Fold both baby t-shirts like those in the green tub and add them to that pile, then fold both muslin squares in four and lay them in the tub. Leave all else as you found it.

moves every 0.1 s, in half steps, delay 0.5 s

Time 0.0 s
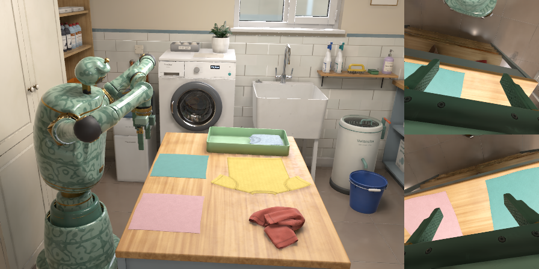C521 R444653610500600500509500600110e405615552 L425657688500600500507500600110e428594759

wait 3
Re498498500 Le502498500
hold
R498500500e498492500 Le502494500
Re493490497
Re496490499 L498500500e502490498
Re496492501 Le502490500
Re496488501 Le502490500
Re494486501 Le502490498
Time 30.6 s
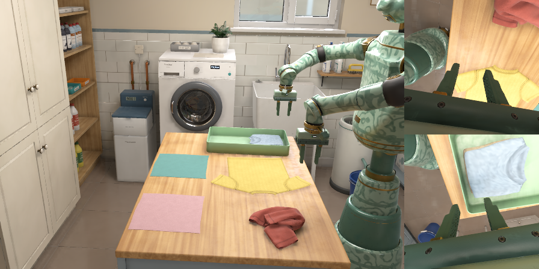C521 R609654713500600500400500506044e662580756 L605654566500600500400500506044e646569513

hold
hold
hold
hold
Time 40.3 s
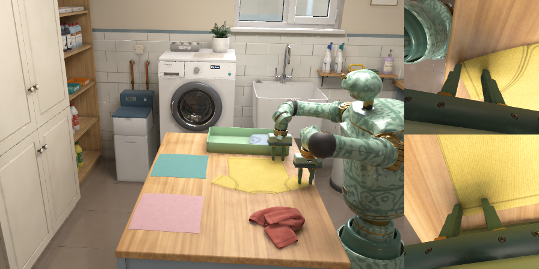C521 R597697669500600500400500502036e625649735 L615697607500600500400500502036e604622539

hold
hold
R502504500 L502504500
R502508500 L502508500
hold
R502506500 L500504500
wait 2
R498504500500500498490 L496504500500500500490
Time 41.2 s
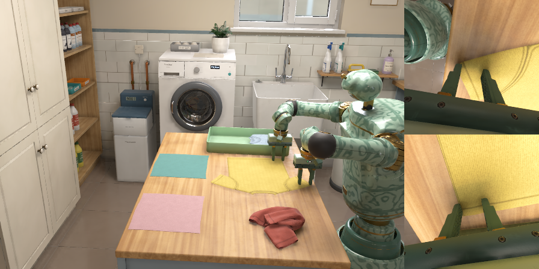C521 R597697669500600500400500502036e625649735 L615697607500600500400500502036e604622539

R494502500 L492502500
R494502500
hold
hold
hold
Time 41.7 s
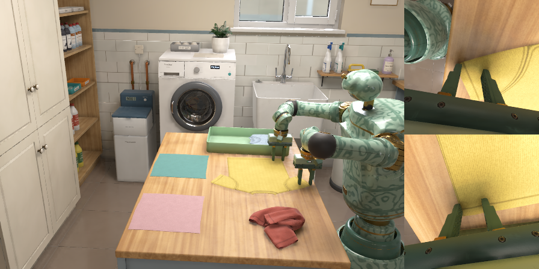C521 R597697669500600500400500502026e625649735 L615697607500600500400500502026e604622539

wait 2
R494502500500500500490 L494502500500500500490
R490502499 L488502501
R494502498500500500497
L498502498500500500497
hold
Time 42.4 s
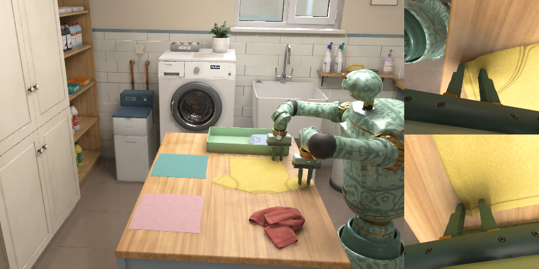C521 R596697669500600500400500502026e624649735 L614697607500600500400500502026e604622539

hold
hold
hold
R494502500500500500493 L494502500500500500493
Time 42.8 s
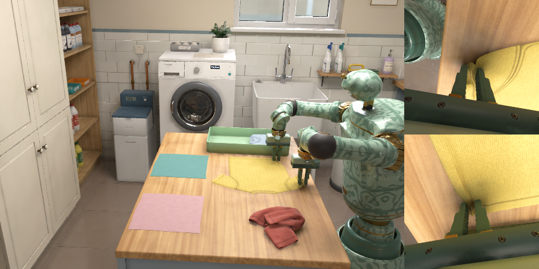C521 R595697669500600500400500502013e624648734 L613697607500600500400500502013e604623538

R490502501500500500493 L490502501500500500493
R492502500
hold
hold
hold
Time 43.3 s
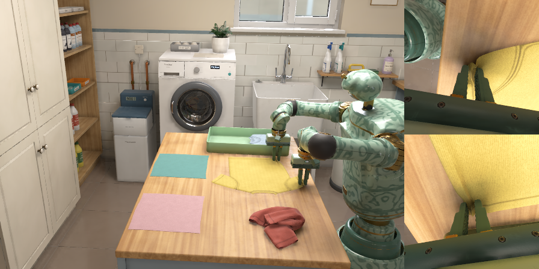C521 R594697669500600500400500502008e624648734 L612697607500600500400500503005e604623538

hold
hold
hold
hold
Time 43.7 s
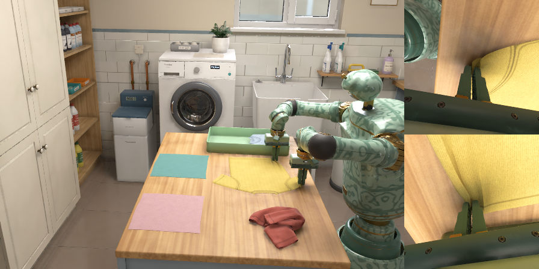C521 R593697669500600500400500502005e624648734 L611697607500600500400500502005e604623538

hold
hold
hold
hold
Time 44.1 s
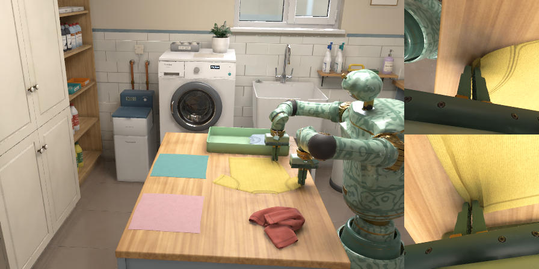C521 R593697669500600500400500502005e624648734 L611697607500600500400500502005e604623538

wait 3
R498498500500500498500 L498490500500500498500
R498494500500500496500 L496478500500500496500
R498488498500500494500 L490464501500500494500
R498482498500500492500 L486454499500500494500
R496480500502500492500 L480454499500500492500
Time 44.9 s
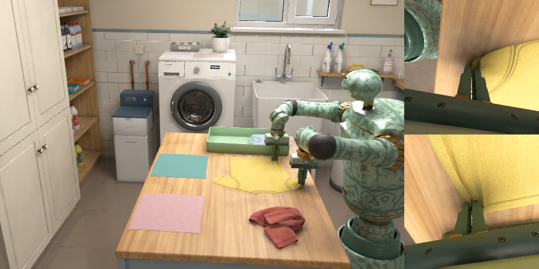C521 R593697669500600500400500502005e624648734 L611697607500600500400500502005e604623538

R494482500502500492500 L472456502499500490500
R492484500499500490500 L468460502499500490500
R492484498499498490500 L464466502499500490500
R490488501499500490500 L458470501499500490500
